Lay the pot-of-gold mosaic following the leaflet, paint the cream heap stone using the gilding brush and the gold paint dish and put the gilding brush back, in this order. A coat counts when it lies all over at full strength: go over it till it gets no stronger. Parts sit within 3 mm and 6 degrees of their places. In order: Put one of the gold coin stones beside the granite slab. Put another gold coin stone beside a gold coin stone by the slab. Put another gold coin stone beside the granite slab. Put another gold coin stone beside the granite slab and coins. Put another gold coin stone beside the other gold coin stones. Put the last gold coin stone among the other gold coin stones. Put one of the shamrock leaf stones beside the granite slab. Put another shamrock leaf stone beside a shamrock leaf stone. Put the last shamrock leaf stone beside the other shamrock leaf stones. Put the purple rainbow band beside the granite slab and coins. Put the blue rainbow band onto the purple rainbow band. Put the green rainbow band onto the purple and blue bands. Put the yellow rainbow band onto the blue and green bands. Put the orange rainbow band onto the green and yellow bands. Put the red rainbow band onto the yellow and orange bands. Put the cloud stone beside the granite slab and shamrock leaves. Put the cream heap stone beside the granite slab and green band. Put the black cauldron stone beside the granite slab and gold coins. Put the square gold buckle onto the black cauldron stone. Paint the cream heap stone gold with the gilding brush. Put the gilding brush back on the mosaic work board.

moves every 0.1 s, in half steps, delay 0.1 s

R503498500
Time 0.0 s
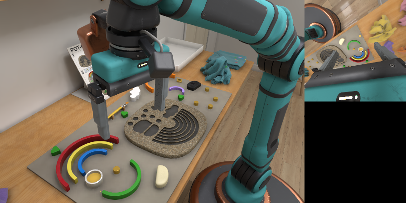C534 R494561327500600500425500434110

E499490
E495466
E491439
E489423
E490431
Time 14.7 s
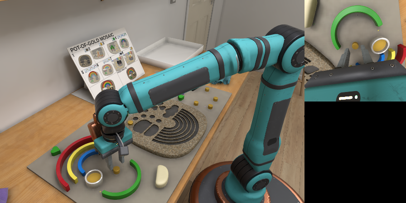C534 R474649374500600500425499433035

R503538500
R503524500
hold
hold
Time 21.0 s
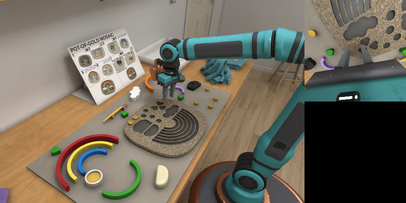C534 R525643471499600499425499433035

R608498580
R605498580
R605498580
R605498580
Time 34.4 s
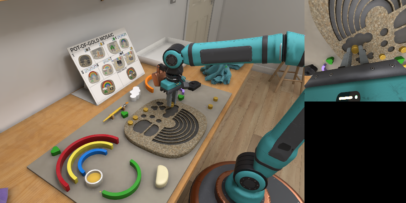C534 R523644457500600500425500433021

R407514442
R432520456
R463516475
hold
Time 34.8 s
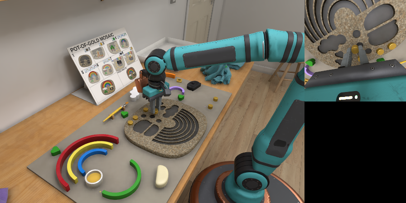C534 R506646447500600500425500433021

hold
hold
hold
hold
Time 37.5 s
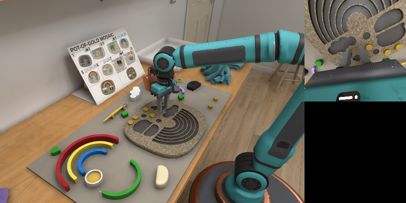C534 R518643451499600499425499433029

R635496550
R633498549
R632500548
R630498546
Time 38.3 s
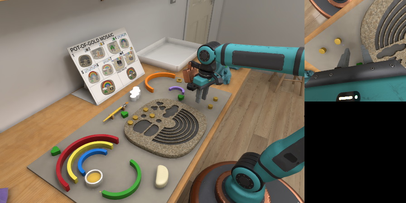C534 R563643467498600499425498433035

R574528525
R542522516
R519514509
hold
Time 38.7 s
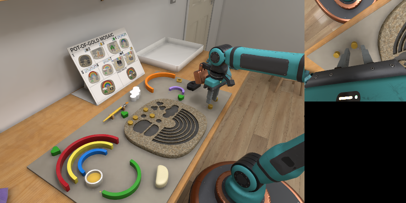C534 R575647472499600499425498433035

hold
hold
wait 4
R500514500
R500530500
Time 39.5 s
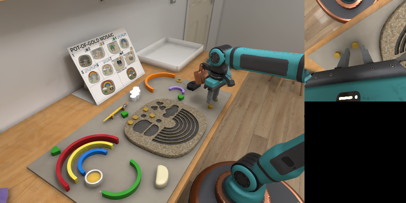C534 R575648472499600500425499433035

R500542500
R501540499
R501526499
hold
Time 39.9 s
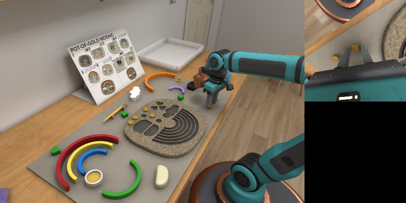C534 R575654472499600500425499433035

hold
hold
R500498500500500500465
hold
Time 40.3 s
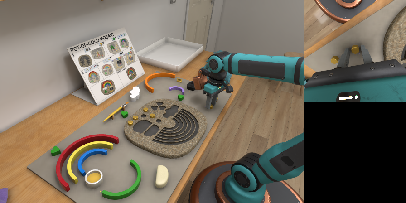C534 R575655472499600500425499433035

hold
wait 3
R501476499
R496456496
R463442481
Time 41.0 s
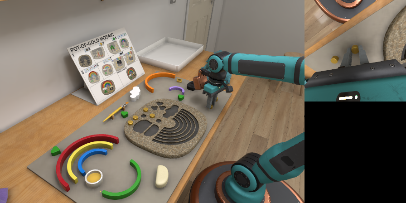C534 R575655472499600500425499433022

R428444463
R399458448
R389474441
R384488437
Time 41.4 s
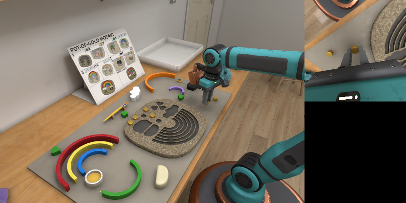C534 R566645467500600501425500433022

R382494437
R382498437
R382500437
R382500437
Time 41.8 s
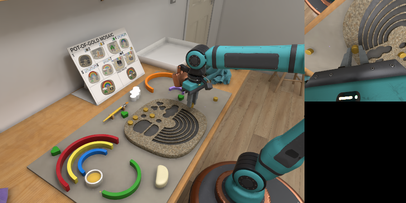C534 R546644457500600501425500433022

R382500437
R385502437
R386508438
R403514446
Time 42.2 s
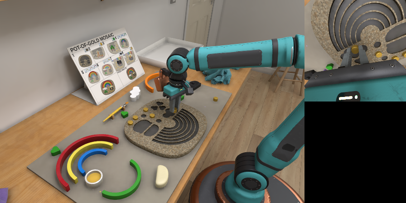C534 R526644447500600501425500433022

R427520459
R458518475
hold
hold
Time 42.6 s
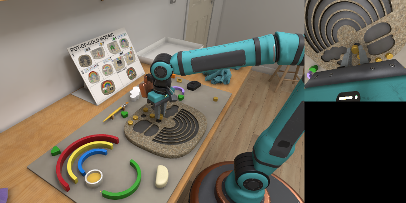C534 R511647439500600500426500433022

hold
hold
hold
R503502500
R504504498
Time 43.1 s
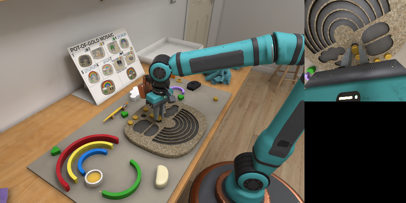C534 R511648439499600500425499433022

R504510498
R503512497
R501516499
R501514499
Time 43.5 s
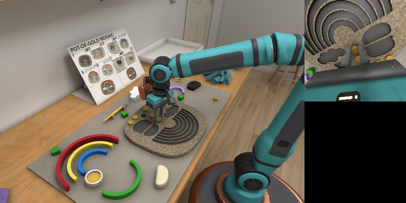C534 R511650438499600500425499433022

R501510499
R503504500
hold
hold
hold
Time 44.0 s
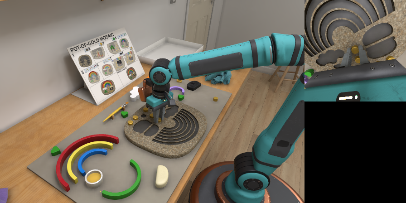C534 R511652438499600500425499433022

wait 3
R503500500500500500510
R503500500500500500507
hold
hold
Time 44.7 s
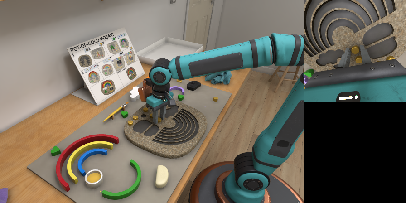C534 R511652438499600500425499433028

R501496499
hold
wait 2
R501476499
R509456502
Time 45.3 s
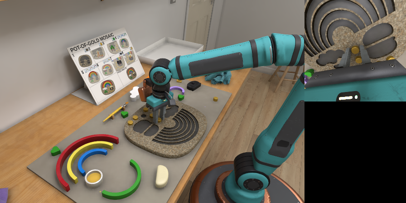C534 R511652438499600500425499433029

R541448526
R579458552
R609472573
R619484580500500500506
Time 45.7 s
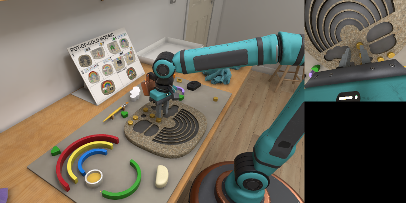C534 R516645442499600500425499433029

R621494581
R621496581
R622498579
R621498581
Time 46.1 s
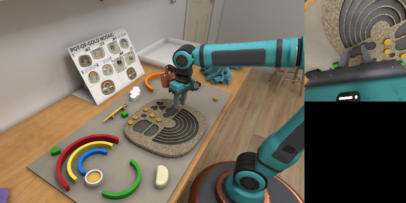C534 R537643456499600499425498433035

R619500580
R618500578
R616500577
R615500576
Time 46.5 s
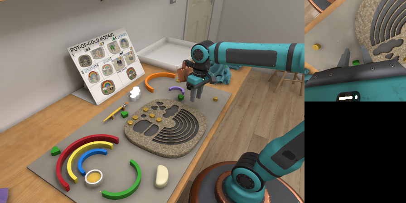C534 R557643470498600499425498433035

R612504576
R611508574
R594518563
R572528548
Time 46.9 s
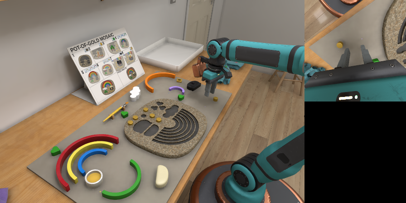C534 R576643482498600499425498433035

R544526529
R522516514
hold
hold
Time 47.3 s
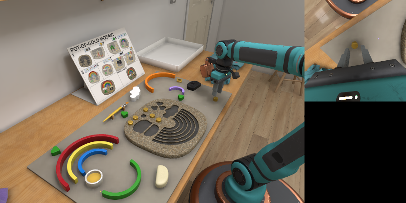C534 R586648489499600499425498433035

hold
R501514499
R501530499
R501542499
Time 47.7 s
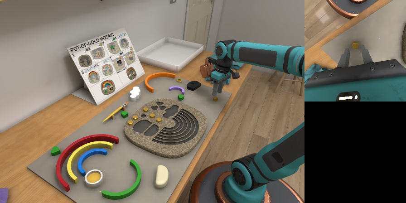C534 R586648489499600499425499433035

R501540499
R501526499
hold
hold
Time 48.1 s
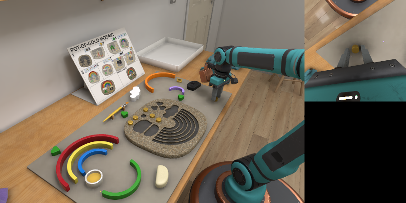C534 R586655489499600499425499433035

hold
R501498499500500500466
hold
hold
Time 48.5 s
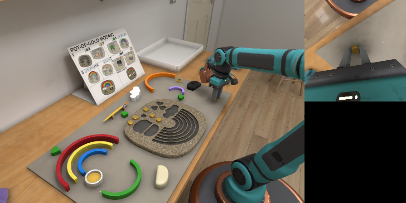C534 R586655489499600499425499433022

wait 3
R500472500
R494446497
R461428481
R424434462
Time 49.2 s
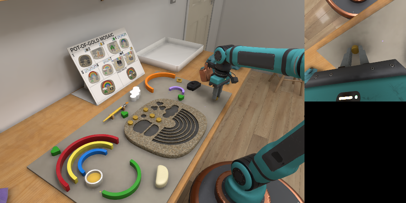C534 R585652489499600499425499433022

R392454447
R380472442
R375488439
R372494439
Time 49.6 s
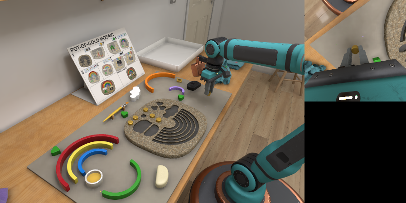C534 R570643482500600500425500433022

R370498438
R370498438
R370500438
R370500438
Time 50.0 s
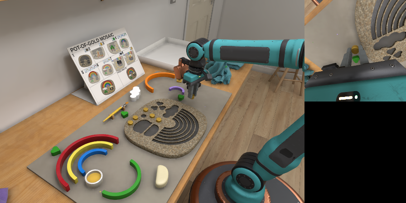C534 R548642472500600500426500433022

R370500438
R370500438
R372500436
R372502436
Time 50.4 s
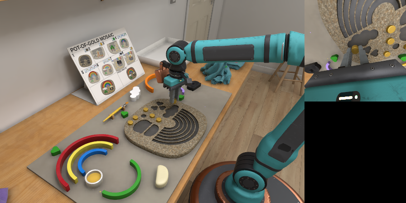C534 R526642461500600500426500433022

R373506438
R376512440
R397524451
R426534463
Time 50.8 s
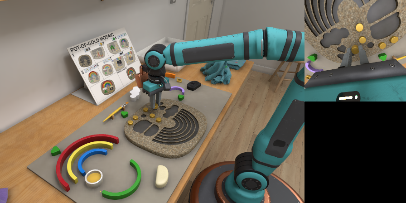C534 R504643451500600500426500433022

R459528480
hold
hold
R503498500
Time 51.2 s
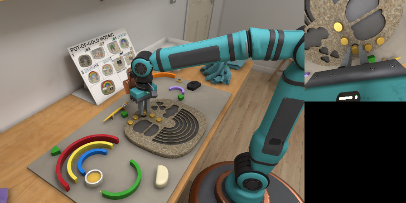C534 R494648446500600500426499433022

hold
hold
R503502500
R503504500
R503510500
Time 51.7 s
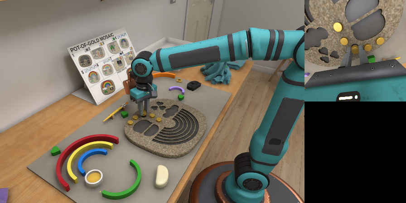C534 R494648446499600499425499433022

R503512500
R503516500
R503514500
R501510501
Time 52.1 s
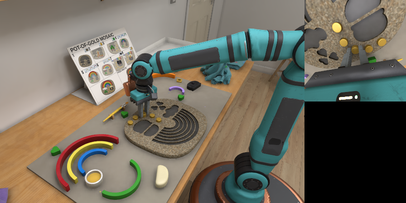C534 R494651446499600499425499433022

hold
hold
R501500499500500500510
R501500499500500500507
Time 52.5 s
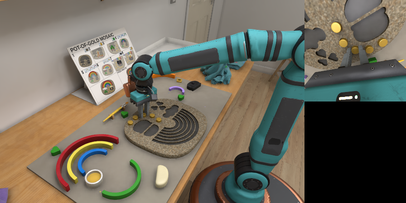C534 R494652446499600499425499433022

hold
hold
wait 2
R503476500
R496456496
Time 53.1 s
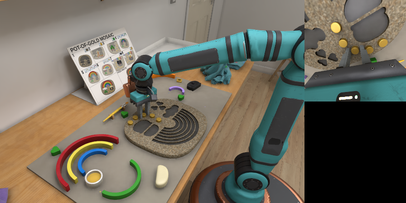C534 R494652446500600499425499433029

R466446475500506500500
R432456453500516500500
R416474444500538500500
R417486446500560500514
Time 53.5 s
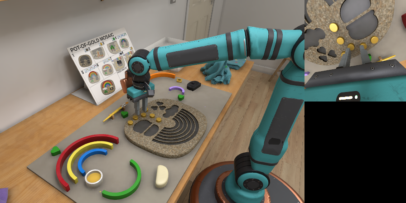C534 R489645443500600500423499436028

R418492446500572500500
R409494438499574502500
R397496431499570502500
R393498429499568502500
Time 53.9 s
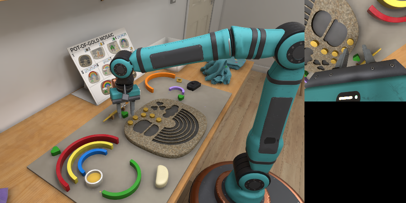C534 R474643433500600500405500469042

R391498428500568500500
R391498430500568500500
R391498429500566500500
R393496428498566502500
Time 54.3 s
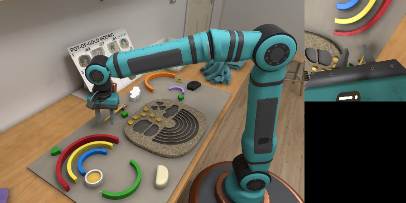C534 R455643421500600501400500509042

R392496428498566502500
R395496429499568502500
R402498437498572501500
R413502445498574501500
